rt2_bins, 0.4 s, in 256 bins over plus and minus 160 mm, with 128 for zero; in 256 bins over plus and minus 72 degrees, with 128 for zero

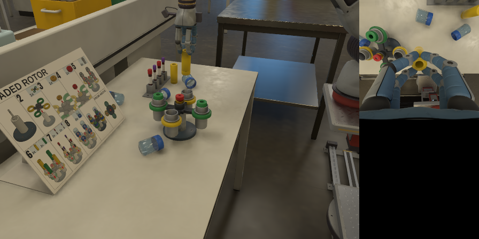R 917 156 244, 1 -1 -100, 0 -100 1, 2, tips 20 -7 146, 18 11 146, -18 13 146, -18 -12 145. Base. Camera 615 1180 601, 26 -81 -52, -95 -30 0

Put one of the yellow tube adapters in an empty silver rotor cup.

0 107 185 120 128 128 128 255 128 128 128 128 128 128 128 128 128 128 128 128 128 128 128
